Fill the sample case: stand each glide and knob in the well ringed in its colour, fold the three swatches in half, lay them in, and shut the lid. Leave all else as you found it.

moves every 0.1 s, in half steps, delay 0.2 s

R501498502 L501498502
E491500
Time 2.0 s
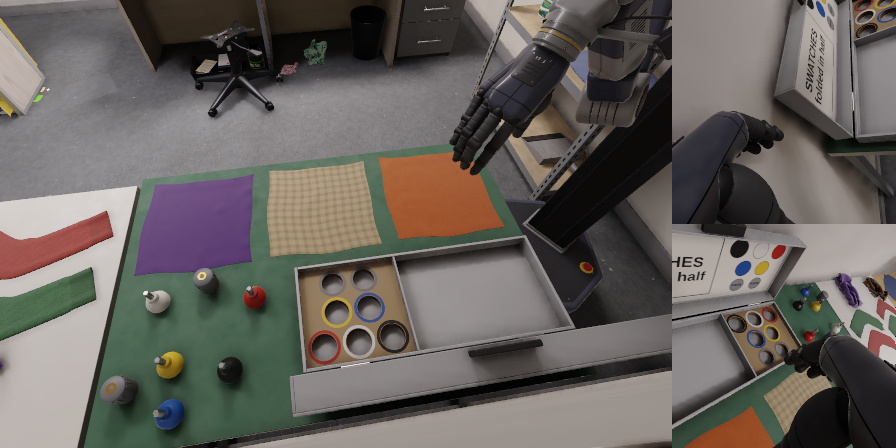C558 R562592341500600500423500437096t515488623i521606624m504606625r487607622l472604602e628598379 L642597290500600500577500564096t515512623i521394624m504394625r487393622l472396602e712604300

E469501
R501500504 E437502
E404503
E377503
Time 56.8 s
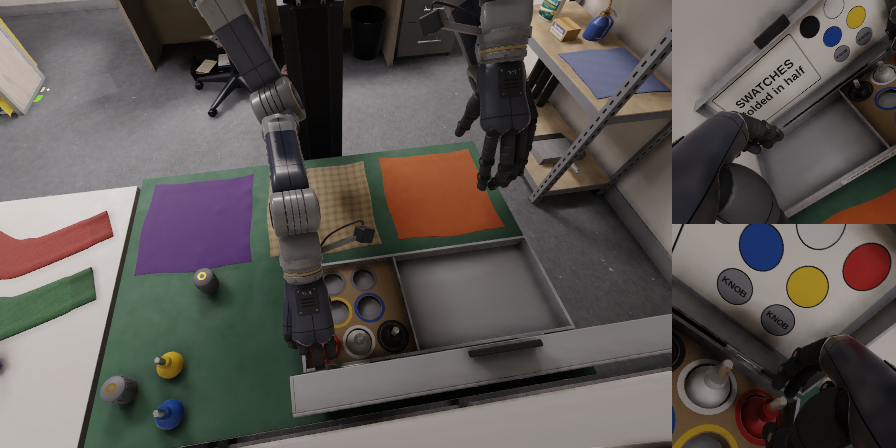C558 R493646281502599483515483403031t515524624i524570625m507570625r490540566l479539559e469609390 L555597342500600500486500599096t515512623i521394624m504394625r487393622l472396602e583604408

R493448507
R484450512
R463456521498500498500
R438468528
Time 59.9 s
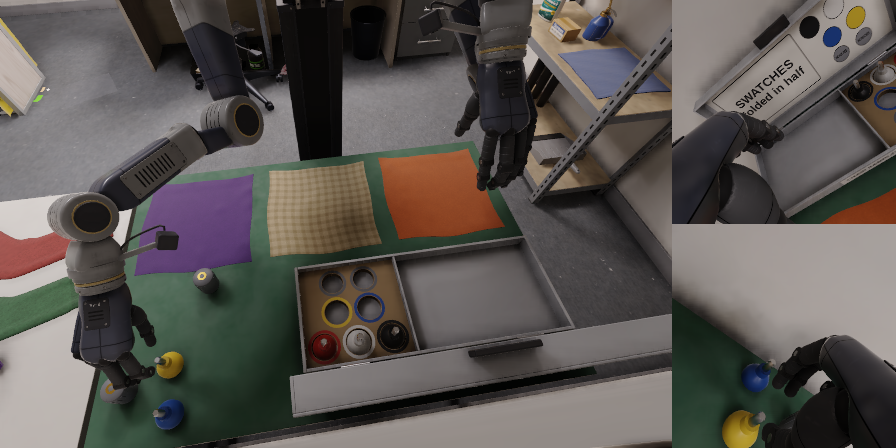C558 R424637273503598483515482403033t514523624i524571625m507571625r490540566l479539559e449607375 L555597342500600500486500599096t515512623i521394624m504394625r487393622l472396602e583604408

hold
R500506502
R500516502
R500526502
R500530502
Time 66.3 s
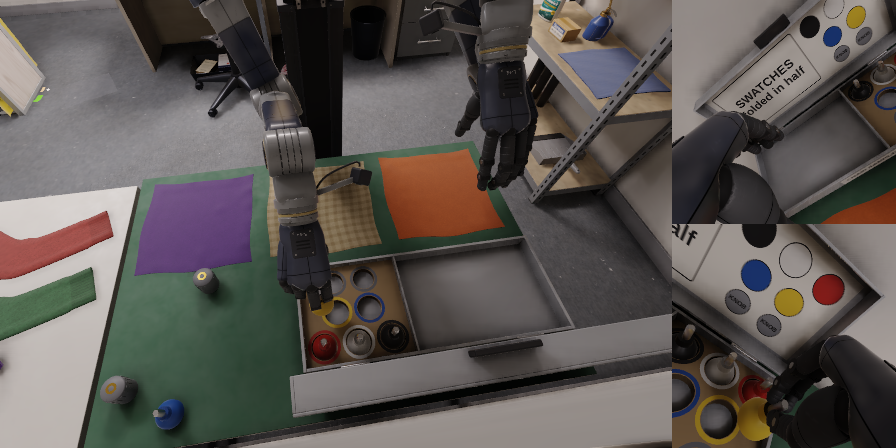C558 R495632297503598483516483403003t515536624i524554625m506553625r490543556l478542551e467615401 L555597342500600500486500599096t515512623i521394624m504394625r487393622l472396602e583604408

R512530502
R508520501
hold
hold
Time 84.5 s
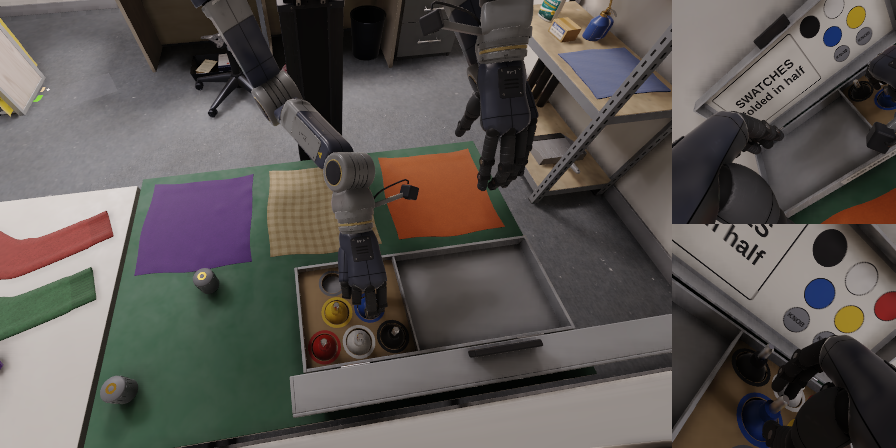C558 R515646300505596471514471405028t515525624i523568625m506568625r491540565l479539559e467616405 L555597342500600500486500599096t515512623i521394624m504394625r487393622l472396602e583604408

R497454504502500500500
R493446507508500501500e523488491
R482450514516500502500
R465458521524500503500
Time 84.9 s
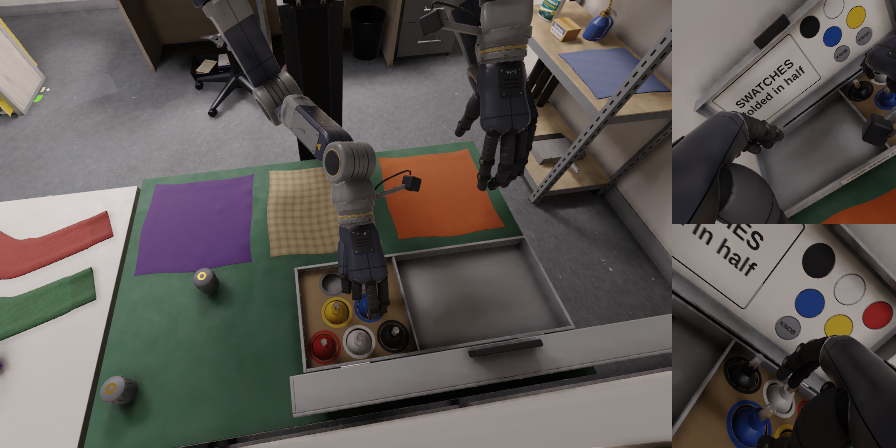C558 R514638300504596474514473405059t515510624i523584625m506584625r491540566l479539559e469615404 L555597342500600500486500599096t515512623i521394624m504394625r487393622l472396602e583604408

R450470523524500503500
R446482523518500502500
R438490522512500502500
R434494521
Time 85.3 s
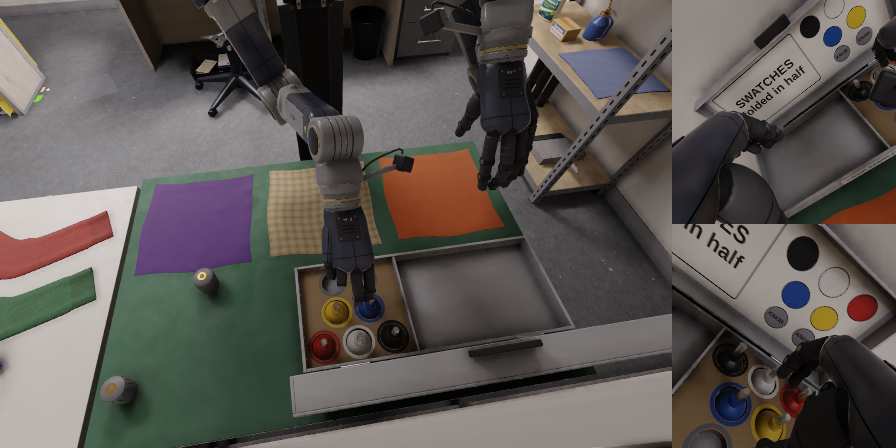C558 R507631305502599487515487402060t515509624i523585625m506584625r491540566l479539559e471614403 L555597342500600500486500599096t515512623i521394624m504394625r487393622l472396602e584604408

R430496521
R425496520
R421496517
R419498515
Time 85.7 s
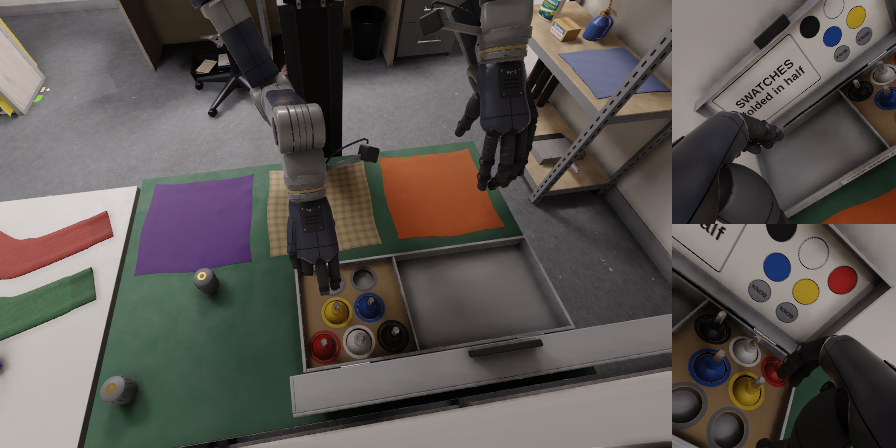C558 R493630309502600491515491402060t515509624i523585625m506584625r491540566l479539559e465617405 L555597342500600500486500599096t515512623i521394624m504394625r487393622l472396602e584604408

R420498511
R420498511
R420500509
R420500507
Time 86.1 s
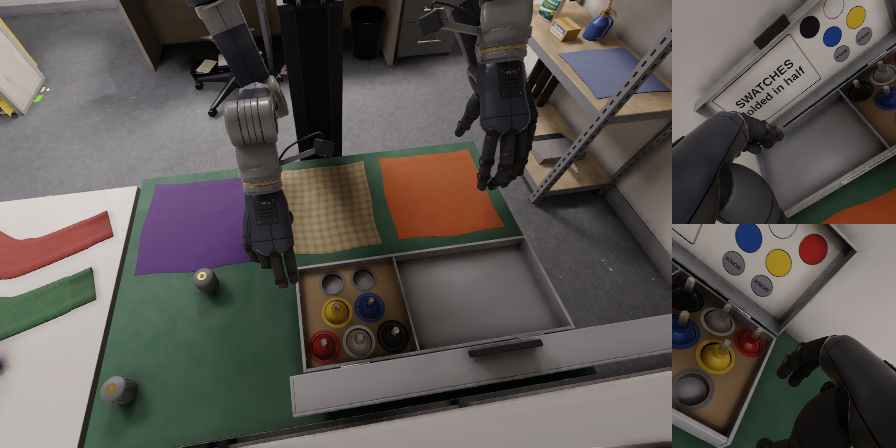C558 R476630312502600491515491402060t515509624i523585625m506584625r491540566l479539559e458620408 L555597342500600500486500599096t515512623i521394624m504394625r487393622l472396602e584604408

R423500505
R421502503e494500497
R421504501
R421506501
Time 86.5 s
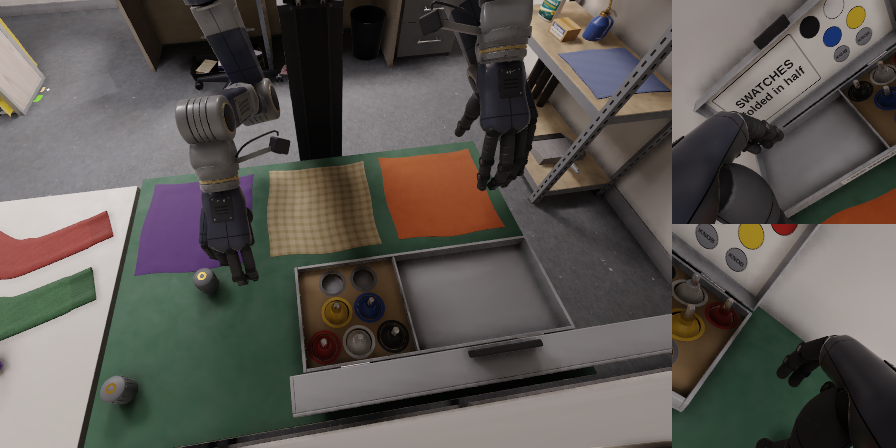C558 R459630313502600491515491402060t515509624i523585625m506584625r491540566l479539559e453621409 L555597342500600500486500599096t515512623i521394624m504394625r487393622l472396602e584604408

R425508502
R432510499
R444518498
R456530498
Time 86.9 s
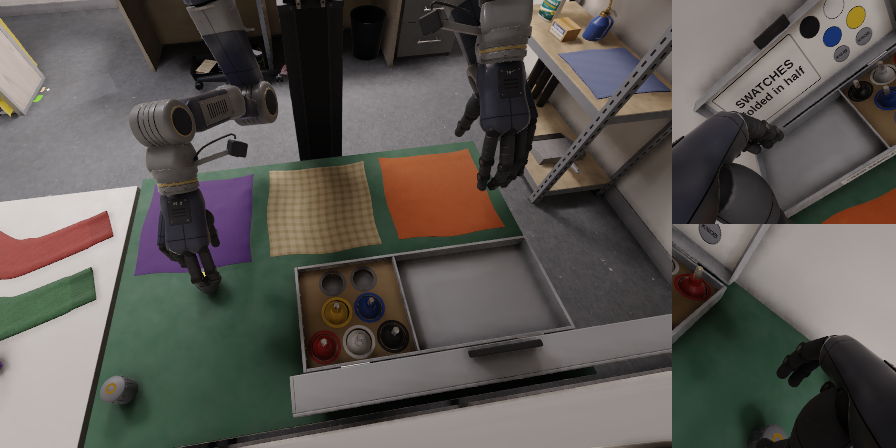C558 R442632313502600491515491402060t515509624i523585625m506584625r491540566l479539559e451621408 L555597342500600500486500599096t515512623i521394624m504394625r487393622l472396602e583604408

R468534500
R478530499
R488520500
hold
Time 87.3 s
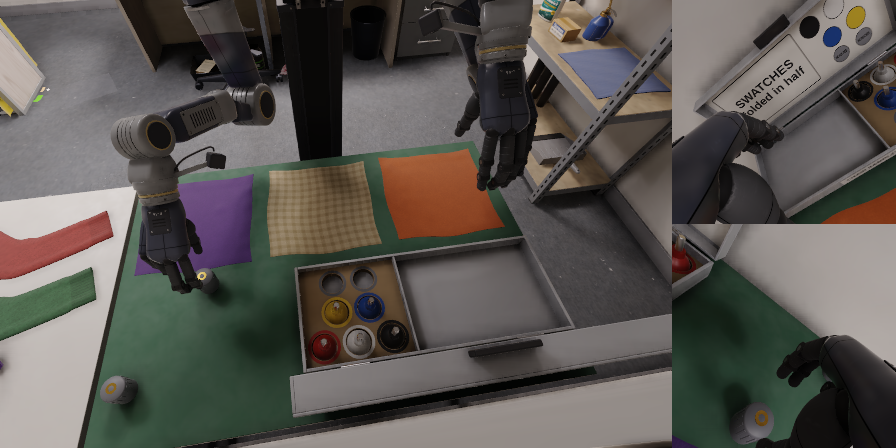C558 R433638312502600491515491402060t515509624i523585625m506584625r491540566l479539559e450622407 L555597342500600500486500599096t515512623i521394624m504394625r487393622l472396602e583604408

R500502502
hold
hold
R500508502
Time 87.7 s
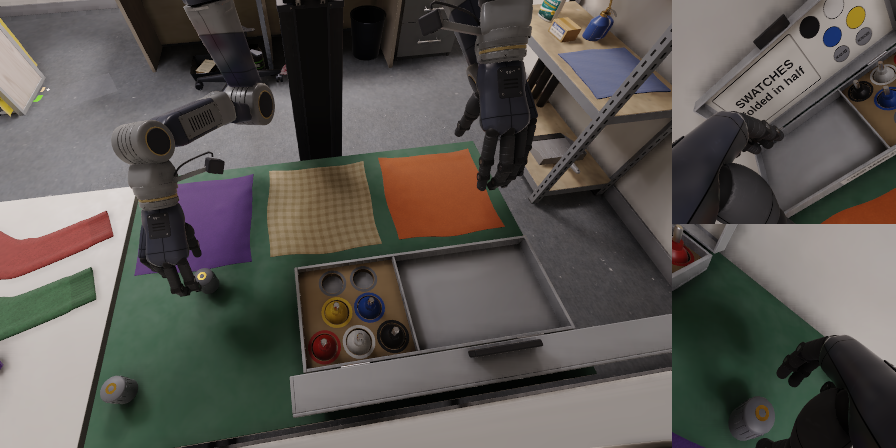C558 R433640312502600491515491402060t515509624i523585625m506584625r491540566l479539559e449622408 L555597342500600500486500599096t515512623i521394624m504394625r487393622l472396602e583604408

R500518500
R500528500
R500532500500500502500
R500532500
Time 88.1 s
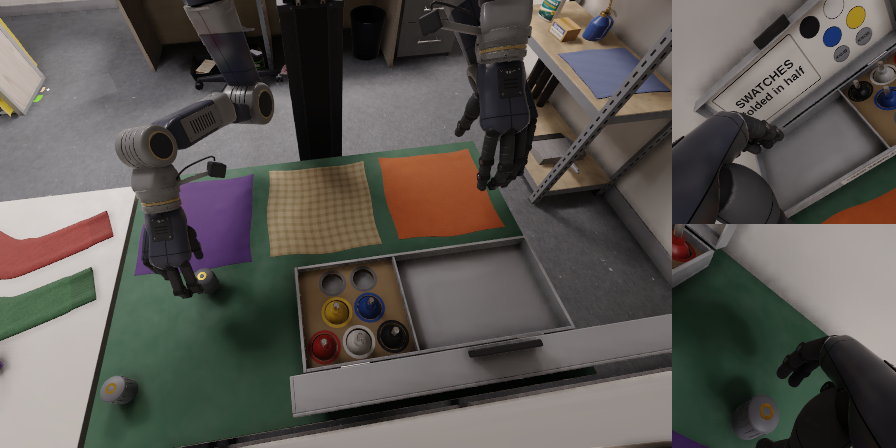C558 R433643312502600491515491402060t515509624i523585625m506584625r491540566l479539559e449622409 L555597342500600500486500599096t515512623i521394624m504394625r487393622l472396602e583604408

R502528500
R502522500
R500514500
hold
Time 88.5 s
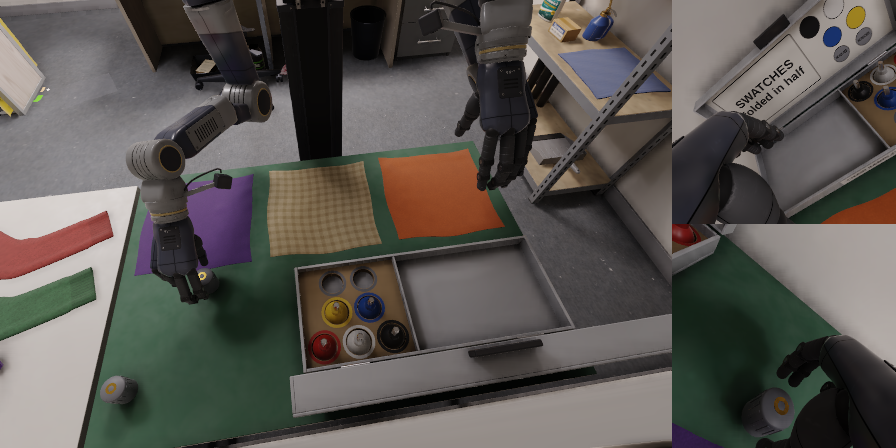C558 R433650311501600491515491402060t515509624i523585625m506584625r491540566l479539559e447623412 L555597342500600500486500599096t515512623i521394624m504394625r487393622l472396602e583604408

hold
hold
Rt500506500i500495500m500495500
hold
Rt500506500i500495500m500495500
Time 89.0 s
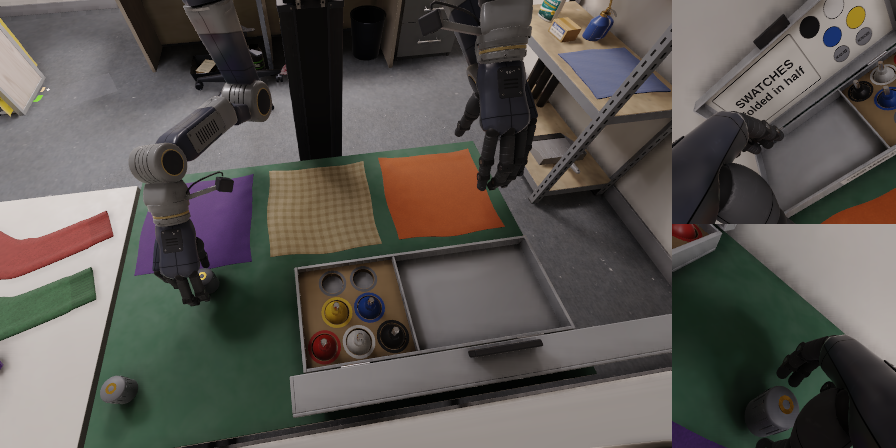C558 R433651311501600491515491402058t515511624i523584625m506583625r491540566l479539559e447623412 L555597342500600500486500599096t515512623i521394624m504394625r487393622l472396602e583604408

R500500502t500504500i500495500m500495500
Rt500504500i500495500m500495500
Rt500503500i500495500m500495500
Rt500503500i500495500m500495500
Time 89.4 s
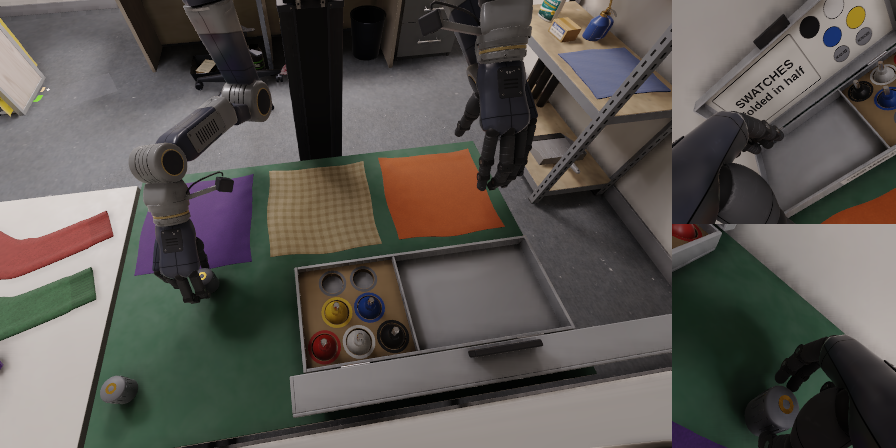C558 R433651311501600491515491402046t515517624i523577625m506577625r491540566l479539559e447623412 L555597342500600500486500599096t515512623i521394624m504394625r487393622l472396602e583604408

Rt500504500i500495500m500496500
Rt500504500i500495500m500496500
Rt500501500i500495500m500496500
Rt500499500i500501500m500495500
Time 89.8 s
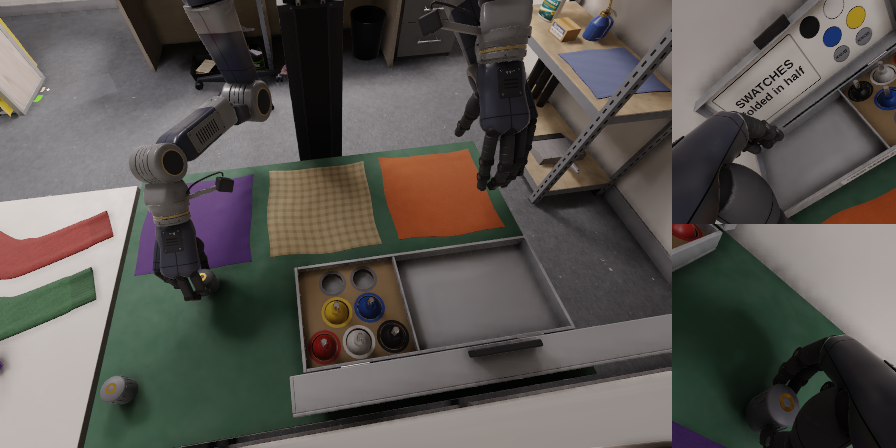C558 R433651311501600491515491402036t515520624i523571626m506570625r491540566l479539559e447623412 L555597342500600500486500599096t515512623i521394624m504394625r487393622l472396602e583604408

Rt500504500i500499500m500499500
Rt501510498i500497499m500499499r499501498l500500499
Rt501511498i500496499r500500497l500500497
Rt501507499r500500497
Rt500507499i499495499m500496499r500500497l501500497
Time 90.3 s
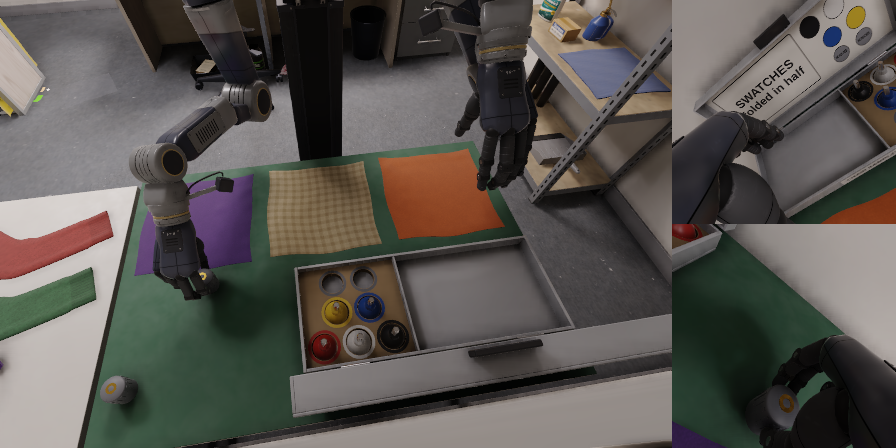C558 R433651311501600491515491402035t515520624i524570626m506570625r490540565l479539559e447623412 L555597342500600500486500599096t515512623i521394624m504394625r487393622l472396602e583604408

Rr500500497
Rt500508499r500500497l501501498
Rt501509499m500496499r500500497l500501498
R498490502i500495499l500500498
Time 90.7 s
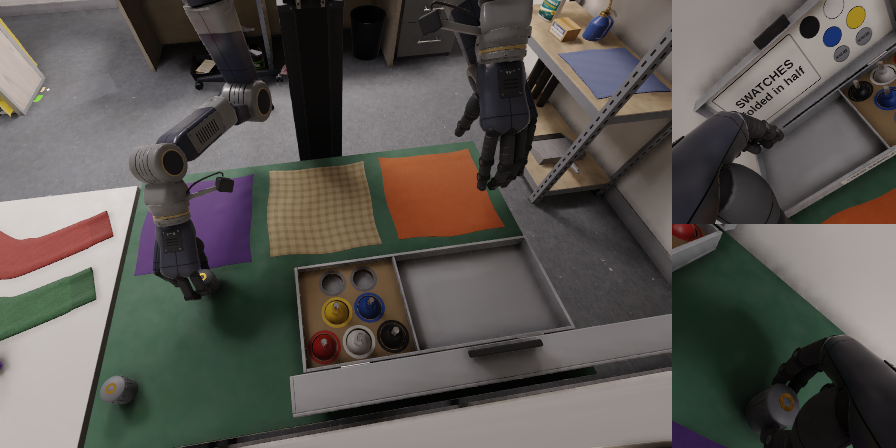C558 R433651311501600491515491402034t515521624i524570625m506570625r490540561l479539555e447623412 L555597342500600500486500599096t515512623i521394624m504394625r487393622l472396602e583604408

R498474502r500501498l500500498
R502460500500498500500t501510498i499494499l500501498
R506452501500494498500r499501499
R520450501500490498500m500495499r499501499
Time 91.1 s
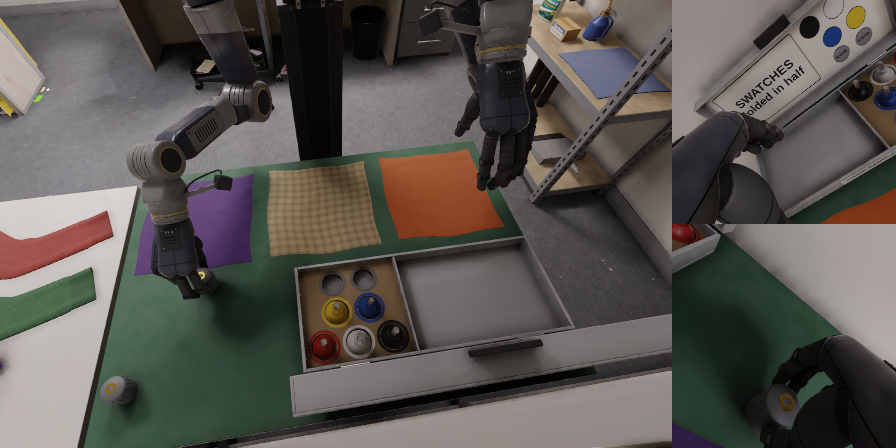C558 R433649311501600491515491402034t515521625i524570625m506570625r491540558l479540553e447623411 L555597342500600500486500599096t515512623i521394624m504394625r487393622l472396602e583604408

R540454502500488500500l500501499e519492476
R557464500500484500500r500501499
R564474501500484500500t500511498r500501499
R566484503500484500500m500495498r500502499
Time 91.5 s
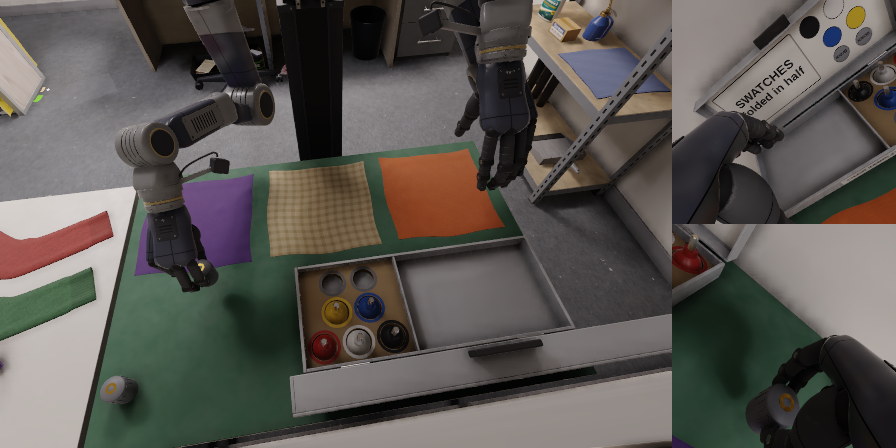C558 R439638311502600491523491403034t515521624i524570625m506569625r490542557l478541551e451621406 L555597342500600500486500599096t515512623i521394624m504394625r487393622l472396602e583604408

R564492503500484500500
R560494502500484498500
R560496502500484498500
R562496505500482500500t501512498
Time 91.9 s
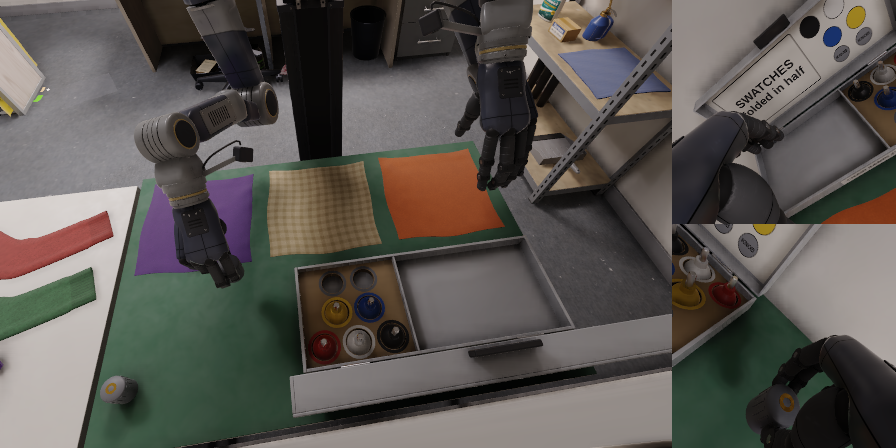C558 R452635311503600492533491406033t515521624i524570625m506569625r490543556l478542551e452621406 L555597342500600500486500599096t515512623i521394624m504394625r487393622l472396602e584604408

R562496505500482500500
R564498505500482500500
R564498505500484498500
R564496505500484498500
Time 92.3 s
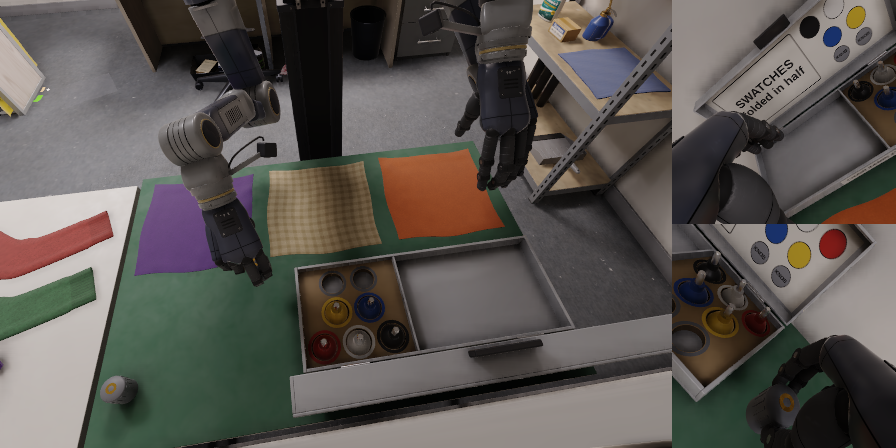C558 R467635312504600493547492412033t515521624i524570625m506569625r490543556l478542551e454620405 L555597342500600500486500599096t515512623i521394624m504394625r487393622l472396602e584604408

R564498505498482500500
R564498505498484500500e521492493
R564498503500484500500
R566500503500486500500
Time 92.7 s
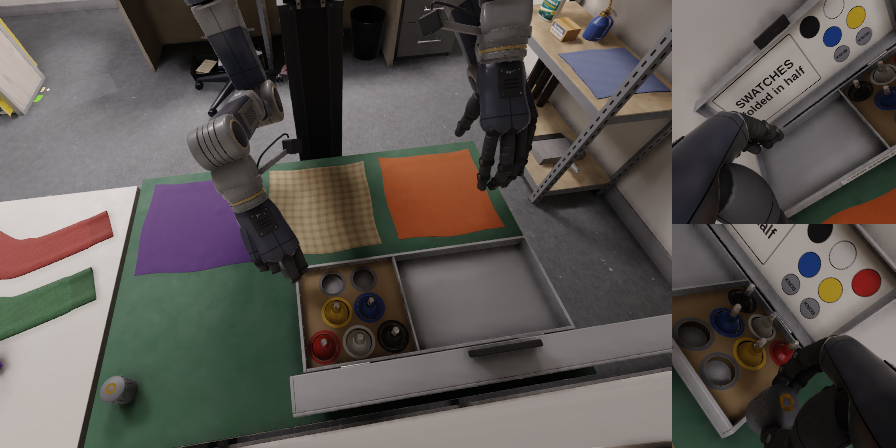C558 R480634312505600493556492418033t515521624i524570625m506569625r490543556l478542551e456620404 L555597342500600500486500599096t515512623i521394624m504394625r487393622l472396602e584604408

R568502503500486500500
R568502505500486498500
R564502505500488498500
R558506504500488500500
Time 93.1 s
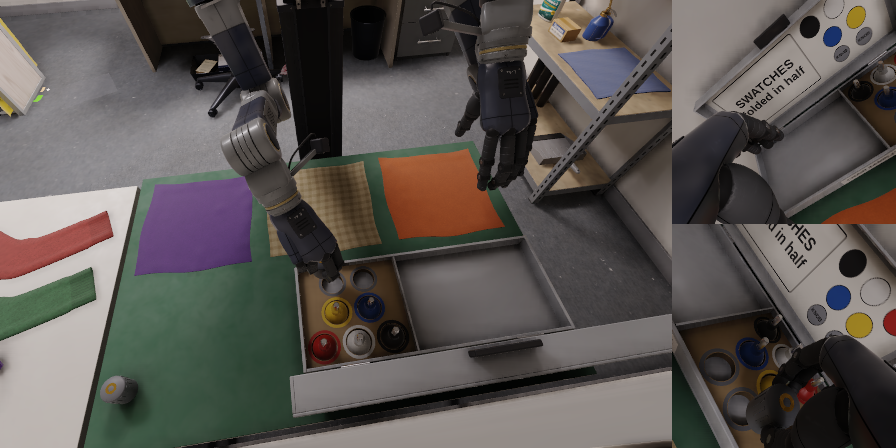C558 R495635313505600494565492425033t515521624i524570625m506569625r490543556l478542551e460618403 L555597342500600500486500599096t515512623i521394624m504394625r487393622l472396602e583604408

R552508503498488500500
R540516504498492498500
R526528504
R516534504
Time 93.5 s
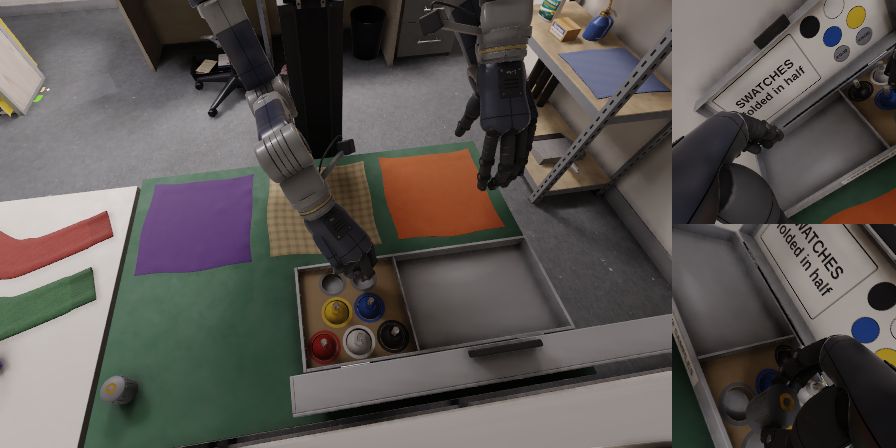C558 R509637313506600494572492432033t515521624i524570625m506569625r490543556l478542551e464616401 L555597342500600500486500599096t515512623i521394624m504394625r487393622l472396602e583604408

R510530503500500500500
R506520503
hold
R498502502
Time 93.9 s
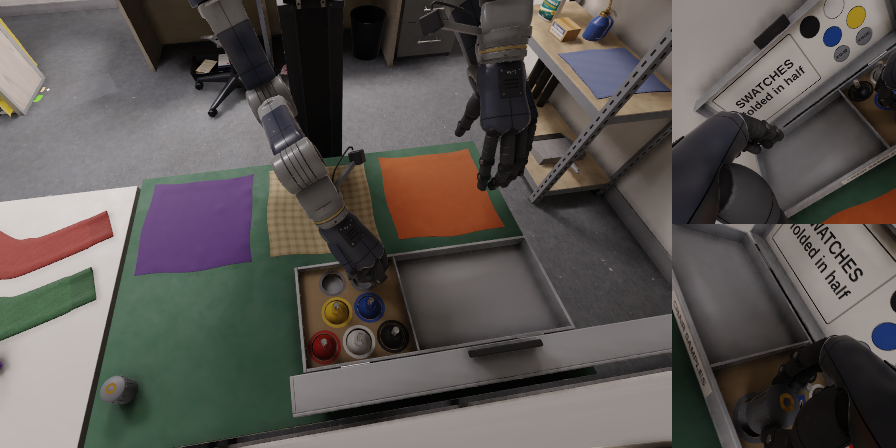C558 R513643314507600495573491432033t515521624i524570625m506569625r490543556l478542551e464617402 L555597342500600500486500599096t515512623i521394624m504394625r487393622l472396602e583604408

hold
hold
R498498502
hold
R500502502
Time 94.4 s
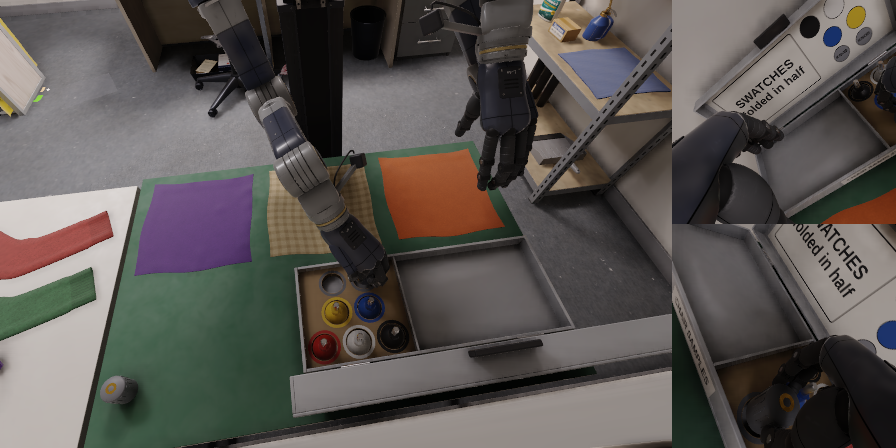C558 R513644314507600494573491432033t515521624i524570625m506569625r490543556l478542551e463617402 L555597342500600500486500599096t515512623i521394624m504394625r487393622l472396602e583604408

R500506500
R498510500
R498508500
R498510502
R498510502
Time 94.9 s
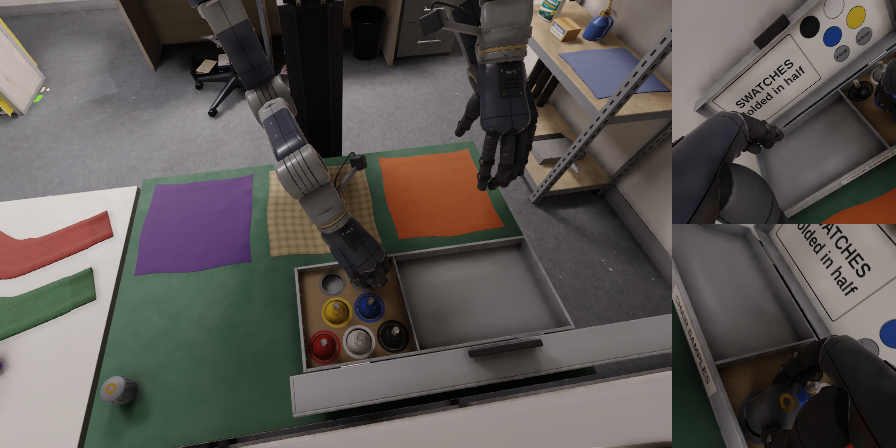C558 R513646313507600495573491432033t515521624i524570625m506569625r490543556l478542551e463617402 L555597342500600500486500599096t515512623i521394624m504394625r487393622l472396602e583604408

R498510502
R498508502
R498508502
R498508502
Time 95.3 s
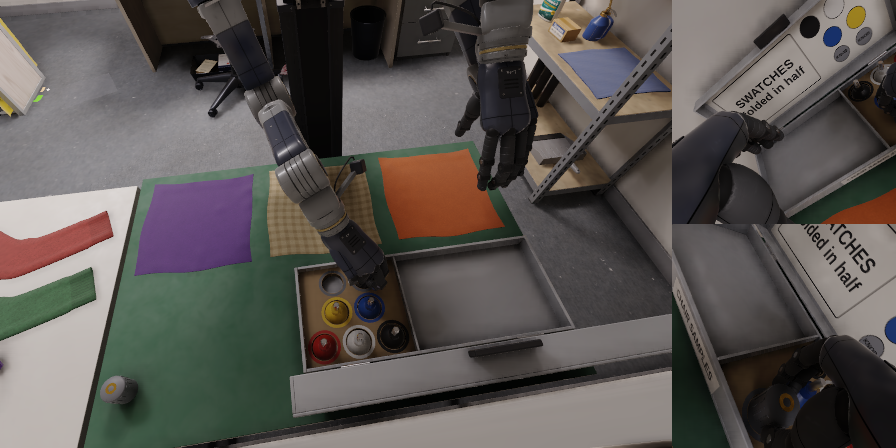C558 R513648313507600495573492432033t515521624i524570625m506569625r490543556l478542551e463617402 L555597342500600500486500599096t515512623i521394624m504394625r487393622l472396602e583604408

hold
hold
Rt501509498i500495499m500496499
Rt500503500i500498500m500499500
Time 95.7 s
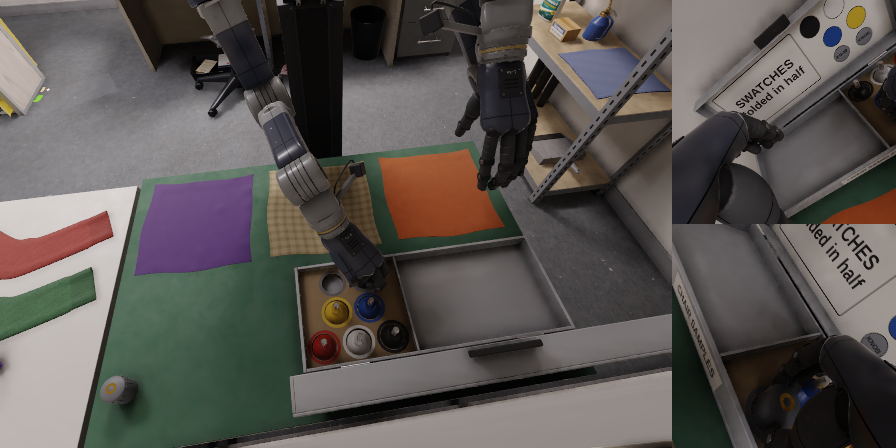C558 R513650313507600494573491432035t515521625i524570626m506570625r490543556l478542551e462617403 L555597342500600500486500599096t515512623i521394624m504394625r487393622l472396602e583604408

Rt500499500i500501500m500501500
Rt500498500i500502500m500502500
Rt500497500i500503500m500503500
R500500502t500496500i500504500m500504500
R500500502t500497500i500504500m500505500r500498504l500499504
Rt500499500r500499503l500499503
Rr500498506l501498506
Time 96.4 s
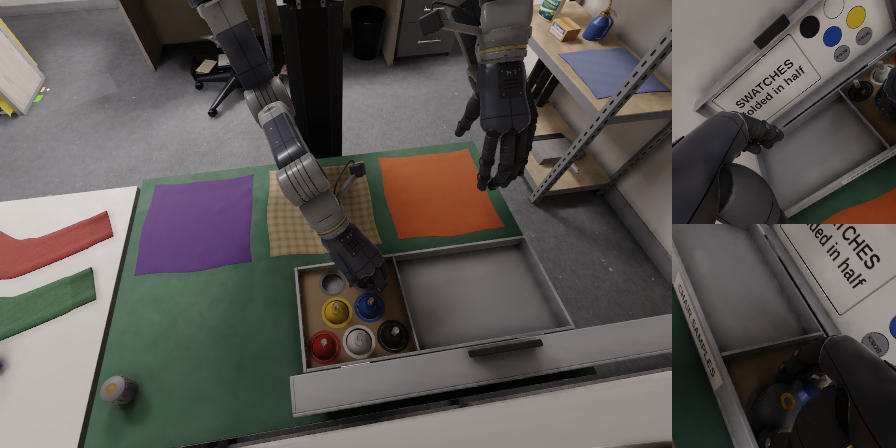C558 R513650313507600495573491432044t515517625i524575626m506575625r490543557l478541552e462617403 L555597342500600500486500599096t515512623i521394624m504394625r487393622l472396602e583604408

Rr500499504l500499503
Rr500500504l500500503
Rr500500502l500500502
Rr500500502
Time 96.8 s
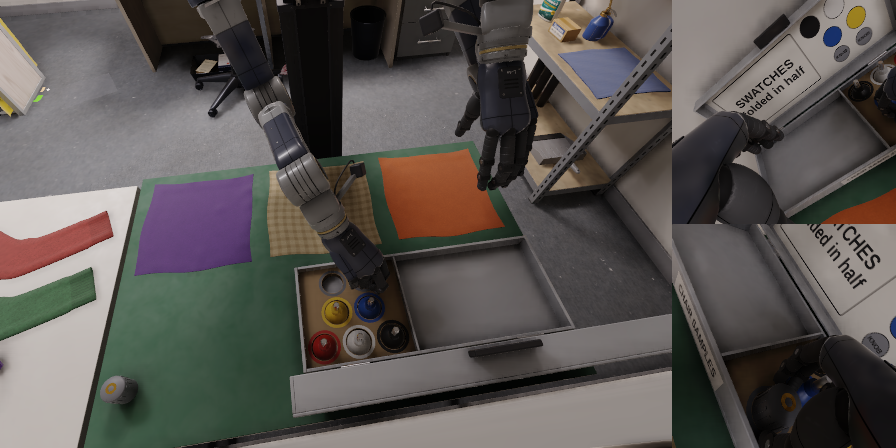C558 R513650314507600495573491432045t515517624i524576626m506577625r490541562l478539557e462617403 L555597342500600500486500599096t515512623i521394624m504394625r487393622l472396602e583604408

Rr500500502
Rr500500502l501500501
R498494502r500499501
R498472502r500499501
R498452502e517492494
R496448501498502502500
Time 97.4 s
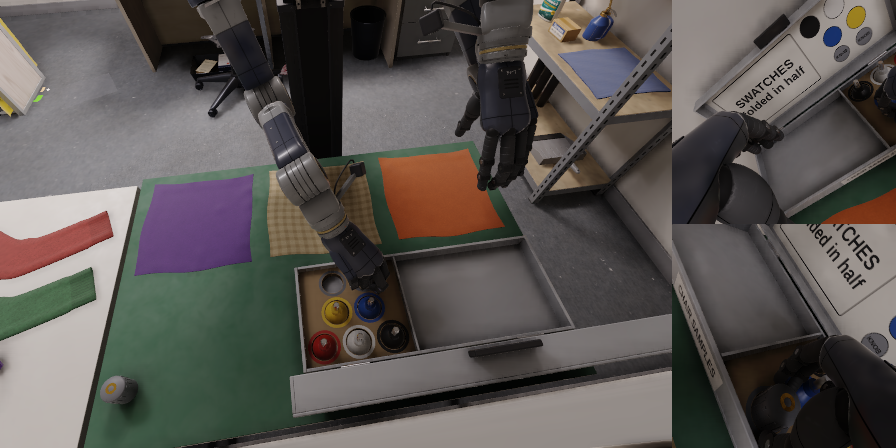C558 R513648314507600495573491432045t515517625i524576626m506577625r490540566l479539559e462617402 L555597342500600500486500599096t515512623i521394624m504394625r487393622l472396602e583604408

R492454501498506502500
R478462497500508500500
R463466493502510500500
R445472488500512500500
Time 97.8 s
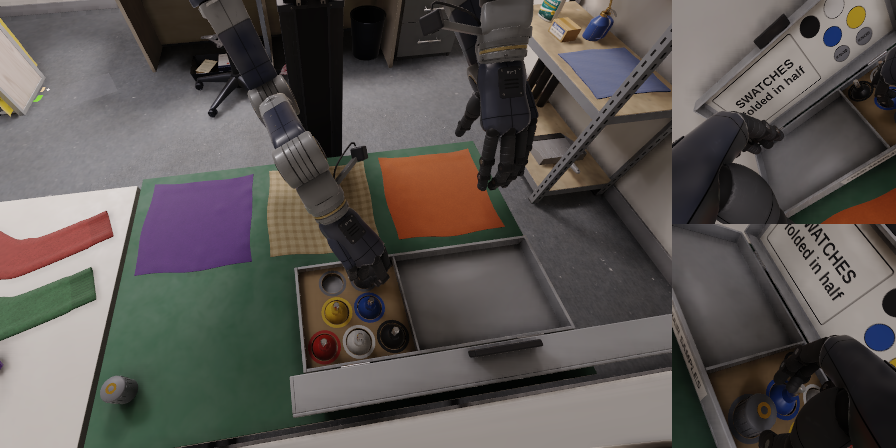C558 R512639313506600493571491430045t515517625i524576626m506577625r490540566l479539559e465616402 L555597342500600500486500599096t515512623i521394624m504394625r487393622l472396602e583604408

R439478487500510500500
R458488494
R484496500500502500500
R498500502
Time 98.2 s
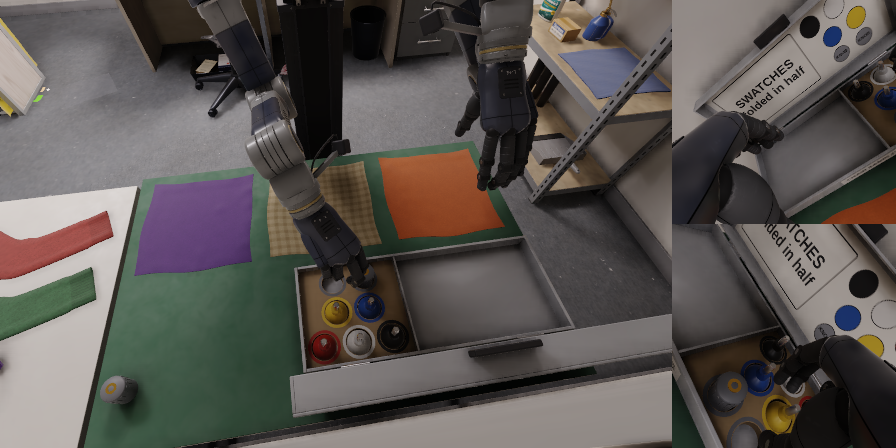C558 R500633311505600493566491425045t515517625i524576626m506577625r490540566l479539559e463616400 L555597342500600500486500599096t515512623i521394624m504394625r487393622l472396602e583604408

hold
R498498500t500496500i500504500m500504500
R483498494500504500500t500494500i500507500m500507500
R465496487500508500500
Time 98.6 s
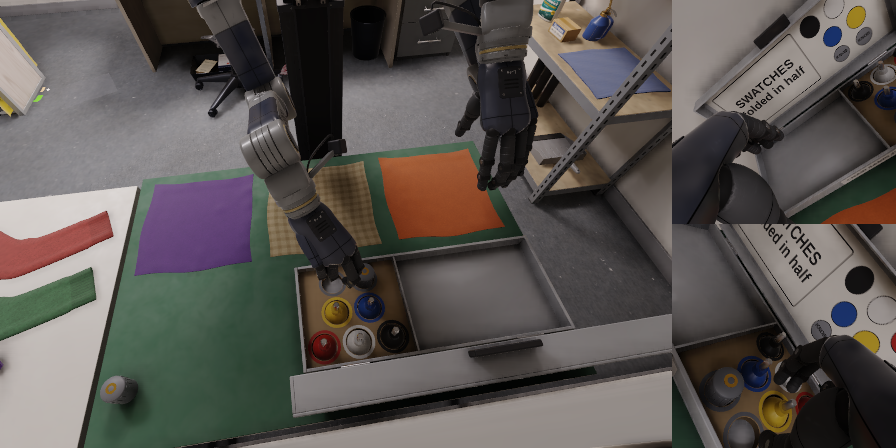C558 R500634311505600493565491425045t515516625i524577626m506577625r490540566l479539559e463616401 L555597342500600500486500599096t515512623i521394624m504394625r487393622l472396602e583604408

R448494479500512500500
R439494473500516498500
R433494471500518498500
R433494471500518500500
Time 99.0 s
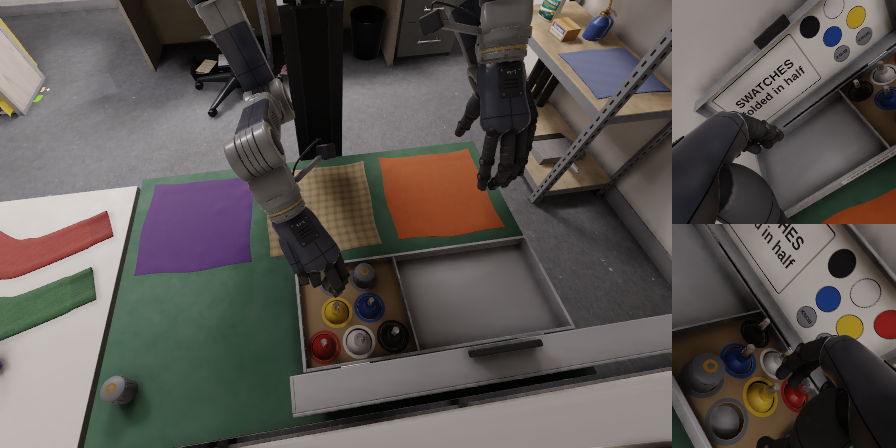C558 R492633307505600493560491420057t514511624i524583626m506583625r490540566l479539559e463616399 L555597342500600500486500599096t515512623i521394624m504394625r487393622l472396602e583604408

R433494471500516502500
R433496471500516500500e503490478
R434496469500518500500
R434496469498518500500
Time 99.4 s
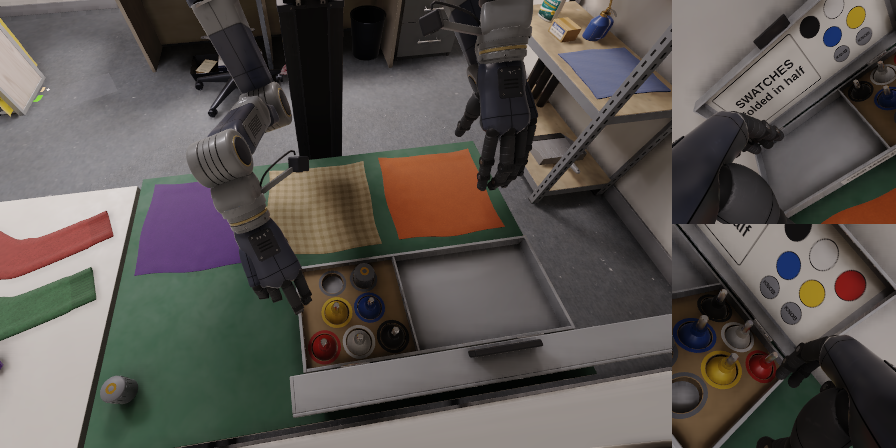C558 R478632300504600493549492413058t514511624i524583626m506584625r490540566l479539559e461615395 L555597342500600500486500599096t515512623i521394624m504394625r487393622l472396602e583604408

R434496469498516500500
R436498469500516500500
R434498469500518500500
R434498469500518500500
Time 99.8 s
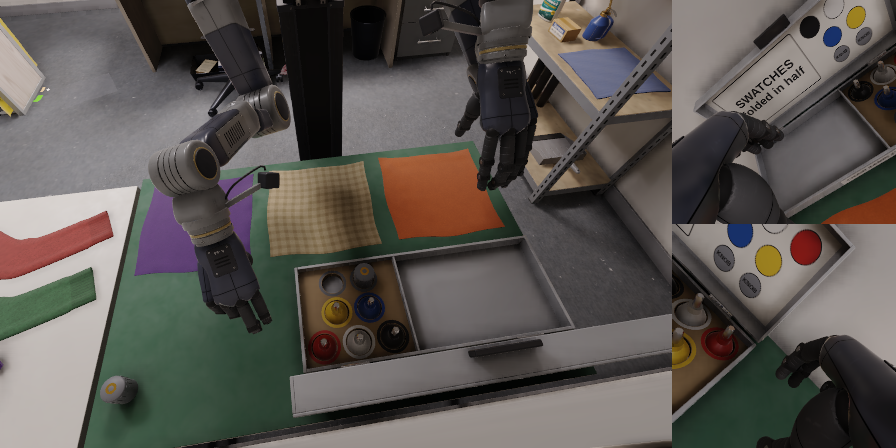C558 R462631292504600492536491407058t514511624i524583626m506584625r490540566l479539559e461613389 L555597342500600500486500599096t515512623i521394624m504394625r487393622l472396602e583604408

R434498469500516500500
R434500469500516502500
R432500466498516502500
R434500465498516500500e491478464
